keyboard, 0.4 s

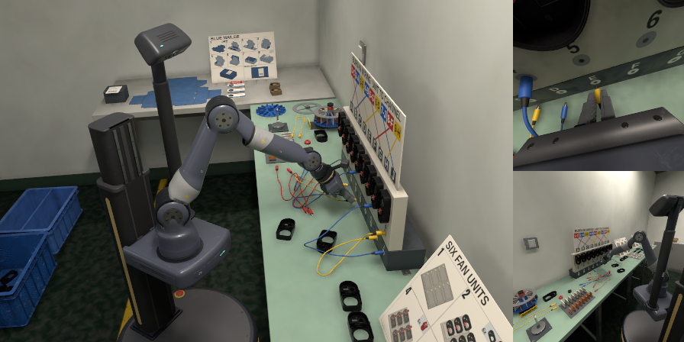R 274 907 1366, 66 75 3, 5 0 -100, 10. Base. Camera 956, -3 49 87, 100 6 0

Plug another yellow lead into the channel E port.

> d12 x10
